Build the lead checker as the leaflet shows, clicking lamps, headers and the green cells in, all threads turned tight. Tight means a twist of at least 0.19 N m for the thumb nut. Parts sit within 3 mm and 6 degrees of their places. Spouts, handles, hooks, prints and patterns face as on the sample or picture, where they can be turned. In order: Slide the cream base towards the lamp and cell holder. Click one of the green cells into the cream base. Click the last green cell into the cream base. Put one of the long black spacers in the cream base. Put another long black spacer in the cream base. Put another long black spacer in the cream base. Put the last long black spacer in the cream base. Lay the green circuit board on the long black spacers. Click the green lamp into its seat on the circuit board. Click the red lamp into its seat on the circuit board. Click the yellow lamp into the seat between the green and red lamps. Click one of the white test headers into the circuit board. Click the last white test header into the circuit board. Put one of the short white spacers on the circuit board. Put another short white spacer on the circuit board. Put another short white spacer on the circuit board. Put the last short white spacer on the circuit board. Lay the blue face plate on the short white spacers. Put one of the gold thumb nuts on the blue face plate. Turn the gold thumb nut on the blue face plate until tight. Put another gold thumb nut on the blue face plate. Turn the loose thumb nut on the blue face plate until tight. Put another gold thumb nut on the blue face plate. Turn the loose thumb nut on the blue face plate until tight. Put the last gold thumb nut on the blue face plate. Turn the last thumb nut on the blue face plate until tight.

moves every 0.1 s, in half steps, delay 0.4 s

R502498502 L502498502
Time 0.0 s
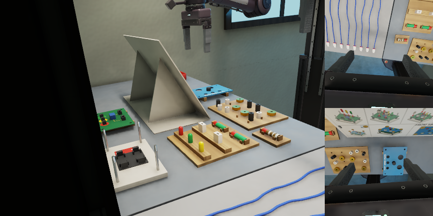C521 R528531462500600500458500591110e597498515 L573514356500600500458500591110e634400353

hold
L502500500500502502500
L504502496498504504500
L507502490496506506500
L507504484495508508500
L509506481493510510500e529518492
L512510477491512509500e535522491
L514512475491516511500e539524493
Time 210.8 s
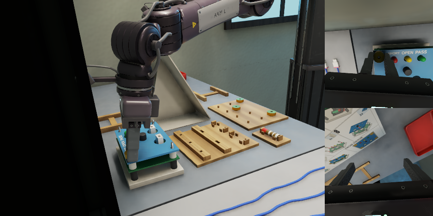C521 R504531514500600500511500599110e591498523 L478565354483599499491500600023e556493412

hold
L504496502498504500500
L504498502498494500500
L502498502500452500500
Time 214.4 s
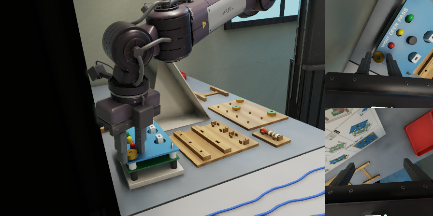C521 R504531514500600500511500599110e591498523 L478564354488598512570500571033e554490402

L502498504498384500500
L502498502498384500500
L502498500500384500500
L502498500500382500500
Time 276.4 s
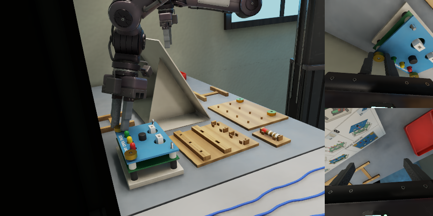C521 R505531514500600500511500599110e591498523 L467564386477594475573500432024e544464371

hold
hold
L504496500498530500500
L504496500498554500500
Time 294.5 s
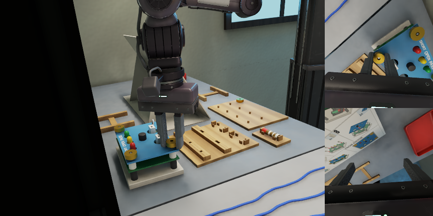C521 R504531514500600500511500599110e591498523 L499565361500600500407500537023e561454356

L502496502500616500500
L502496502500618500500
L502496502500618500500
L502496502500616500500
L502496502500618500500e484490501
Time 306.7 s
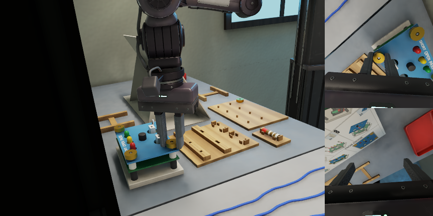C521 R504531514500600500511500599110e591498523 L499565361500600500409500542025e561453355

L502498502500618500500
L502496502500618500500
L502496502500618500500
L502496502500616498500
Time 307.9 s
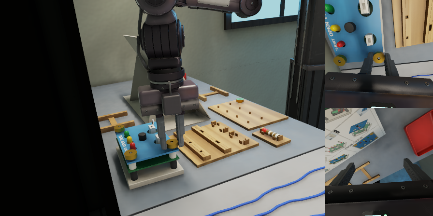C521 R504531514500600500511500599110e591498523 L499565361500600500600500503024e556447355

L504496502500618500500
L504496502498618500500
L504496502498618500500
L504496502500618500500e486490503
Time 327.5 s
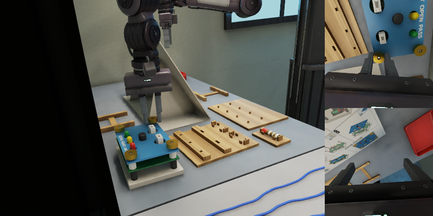C521 R505531514500600500511500599110e591498523 L488564393500600501400500500025e531438369

L502498502500408500500
L504498500498390500500
L504498500498386500500
L502498502500384500500
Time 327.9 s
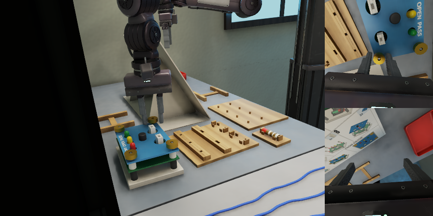C521 R504531514500600500511500599110e591498523 L488565393501600501400501497031e531438369

L502498502500384500500
L502498502500384500500
L502498500498386500500e506514500
L502498502498386500500
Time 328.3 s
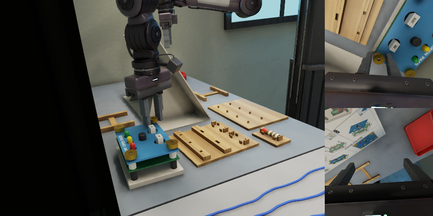C521 R504531514500600500511500599110e591498523 L488565393500600500435501424031e534442367

L502498504500386500500
L504498502500384500500
L502498500500384500500
L502498500500386500500
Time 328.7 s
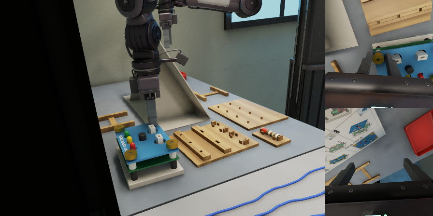C521 R504531514500600500511500599110e591498523 L488565393500600500517500401031e537445366

L502498502498386500500e504512502
L502498502498386500500
L502498504500386500500
L502498500500384500500
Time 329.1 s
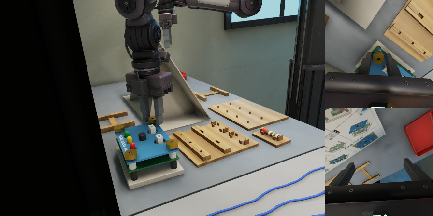C521 R504531514500600500511500599110e591498523 L488565393500600501587500451031e540449365

L502498500500384500500
L502498502500386500500
L504498502500386500500e504512504
L502498502500384500500
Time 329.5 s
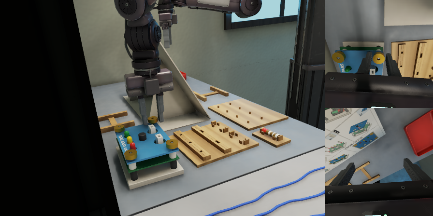C521 R504531514500600500511500599110e591498523 L488565393500600500594500535031e542452365

L502498502500384500481
L504498502500386498500
L502498502500394500469
L502498502500434500500
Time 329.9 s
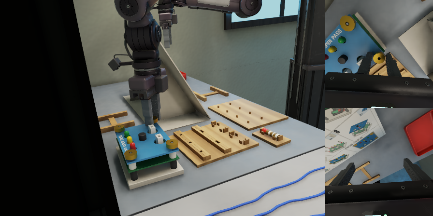C521 R504531514500600500511500599110e591498523 L488565393500600500533500595031e545455365

L502498502500478500500
hold
hold
L502498500500500500500
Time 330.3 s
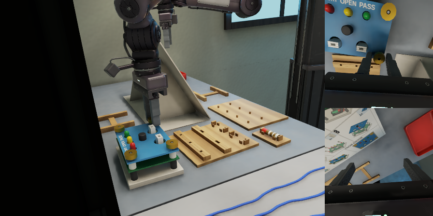C521 R504531514500600500511500599110e591498523 L488565393500600500455500589028e547459365

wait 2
L502498500500548500500
L502498500500598502500
L502498500500614502500e484480499
L502498500500614500500
L502498500500614500500
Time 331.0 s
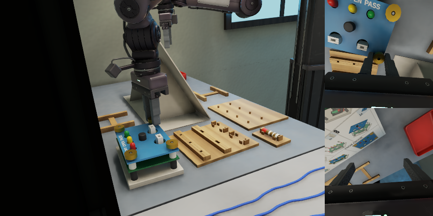C521 R504531514500600500511500599110e591498523 L488565393500600501451500587025e547460366

L502498500500614500500
L502496500500616500500
L502496502500616500500
L502496502500616500500
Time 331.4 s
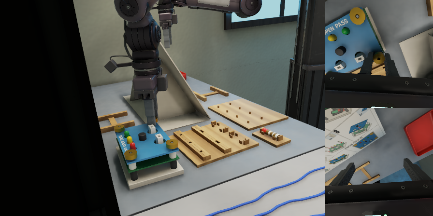C521 R504531514500600500511500599110e591498523 L488565393500600500528499596025e545456365

L504496502502614500500e484482503
L504496502502614500500
L504496502500616500500
L504496502500616502500
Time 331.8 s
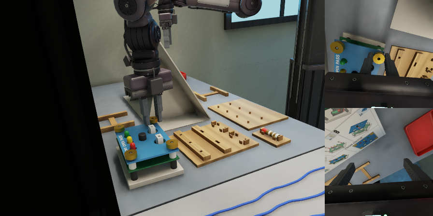C521 R504531514500600500511500599110e591498523 L488565393500600500592500539025e543453365

L504496502500614502500
L504496502500614500500e483482507
L504496502500616500500
L504496500500616500500
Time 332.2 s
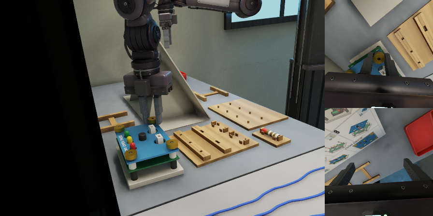C521 R504531514500600500511500599110e591498523 L488565393501600500589500454025e540450365

L504496500502616500500
L504496500502616500500
L504496500500614500500e481480511
L504496500500614500500
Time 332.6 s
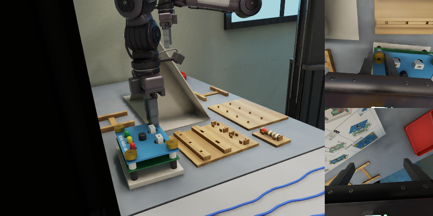C521 R504531514500600500511500599110e591498523 L488565393500600500511500401025e537445366

L504496500500614500510
L504496500500616500500
L504496500500608500506
L504496500500566500500
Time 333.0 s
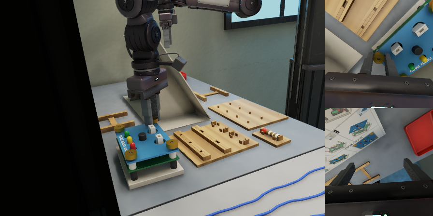C521 R504531514500600500511500599110e591498523 L488565393500600500439500421025e535442367

L502498502500514500500
L502498502500454500500
L502498502500408500500
L502498502500388500500
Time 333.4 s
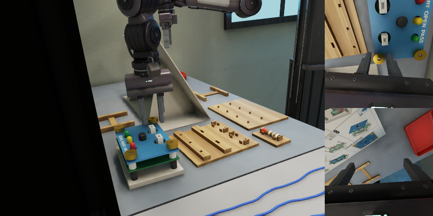C521 R504531514500600500511500599110e591498523 L488565393500600500400500494035e532439369

L502498500500384500500e508516497
L504498502500386500500
L502498502498386500500
L502498502498384500500
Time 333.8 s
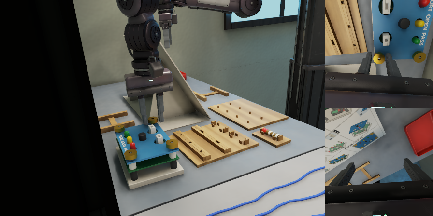C521 R504531514500600500511500599110e591498523 L488565393500600501405501469031e533440368

L502498502500384500500
L502498500500386500500
L502498500500386500500
L502498502500384500500
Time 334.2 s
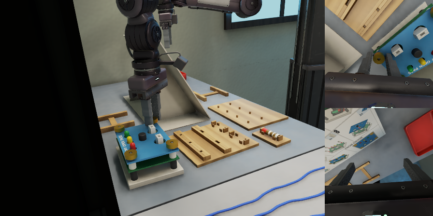C521 R504531514500600500511500599110e591498523 L488565393500600501463501407031e536444367

L502498502498386500500e504512502
L502498502498386500500
L502496504500386500500
L504498500500386500500
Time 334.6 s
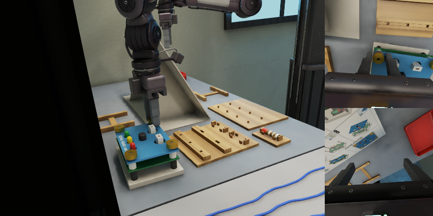C521 R504531514500600500511500599110e591498523 L488565393500600501548501412031e539448365

L502498500500384500500
L502498500500384500500
L502498502500386500500e504514504
L502498502500386500500
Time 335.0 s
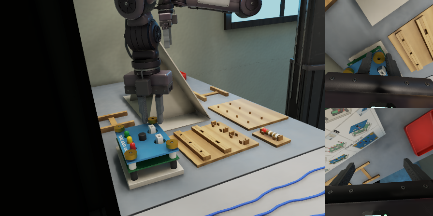C521 R504531514500600500511500599110e591498523 L488565393500600500598500481031e541451365

L502498502500386500500
L504498502500384498500
L504498502500384500481
L502498502500386500500
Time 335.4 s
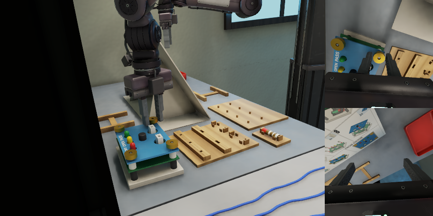C521 R504531514500600500511500599110e591498523 L488565393500600500577500564031e544454365

L502498502500394500469e504512506
L502498500500434500500
L502498500500476500500
hold
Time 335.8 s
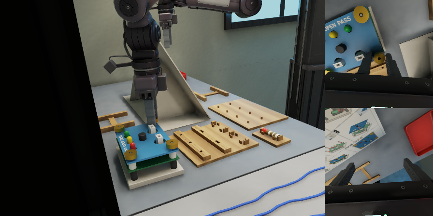C521 R504531514500600500511500599110e591498523 L488565393500600500500500600031e546458365

hold
L502498500500550500500
L502498500500598500500
L502498500500614500500
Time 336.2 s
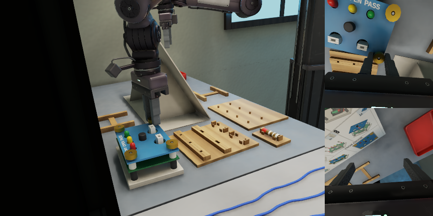C521 R504531514500600500511500599110e591498523 L488565393500600501451499587025e547459365

L502498500500616500500
L502498500500616502500
L502498500500614502500e484482501
L502498500500614500500
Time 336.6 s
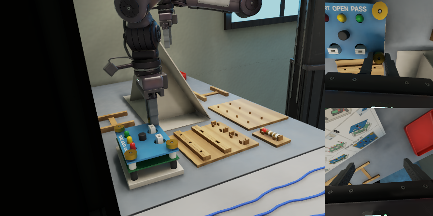C521 R505531514500600500511500599110e591498523 L488565393500600501485499599025e546458365

L502498502500616500500
L502498502500616500500
L504498502500614500500
L504498502500614502500
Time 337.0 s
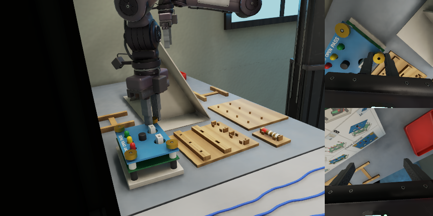C521 R504531514500600500511500599110e591498523 L488565393500600501566499575025e544455365

L504498502500616502500e484482503
L504498502500616500500
L504498502500616500500
L504498502500614500500
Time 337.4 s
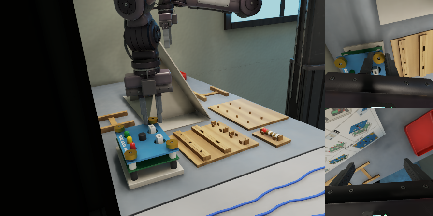C521 R504531514500600500511500599110e591498523 L488565393500600500600500497025e542452365

L504496500502614500500
L504496500502616500500
L504496500500616500500e481482509
L504496500500614500500
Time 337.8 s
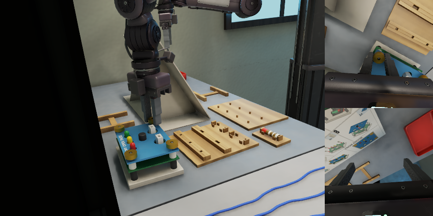C521 R504531514500600500511500599110e591498523 L488565393500600500561500421025e539448366

L504496500500614500500
L504496500500616500500
L504496500502616500510
L504496500502614500500
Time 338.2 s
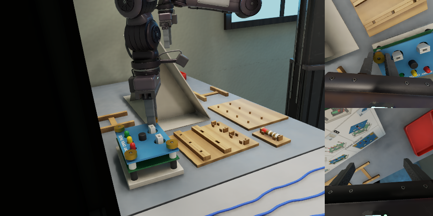C521 R504531514500600500511500599110e591498523 L488565393500600500478500402025e536444366

L504496500500606500506e481480515
L504496500500566500500
L504496500500524500500
hold
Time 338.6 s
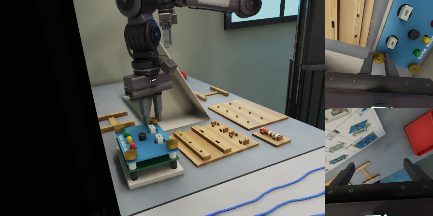C521 R504531514500600500511500599110e591498523 L488565393500600501411500455025e533441368

L500498502500490502500
L500498502500450500500
L502498502500408500500
L502498502498388500500
